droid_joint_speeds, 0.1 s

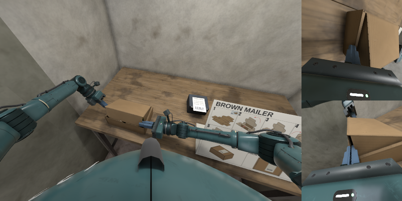R joints 42 33 -89 87 13 18 44, 420 48 102, 28 94 -18, 93 -31 -21, 2. L joints 56 36 -63 49 99 -79 -17, 540 261 85, -10 -52 -85, -31 -80 52, 0. Torso joints 505. Base. Head 0 48. Camera 107 0 631, 67 0 -74, 0 -100 0

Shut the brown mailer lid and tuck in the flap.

[-0.16, -0.05, 0.13, -0.09, -0.08, 0.07, -0.20, 1.00, 0.00, 0.00, 0.00, 0.01, 0.00, 0.00, 0.00, 1.00, 0.000, 0.000, 0.000, 0.00, 0.00, 0.00]
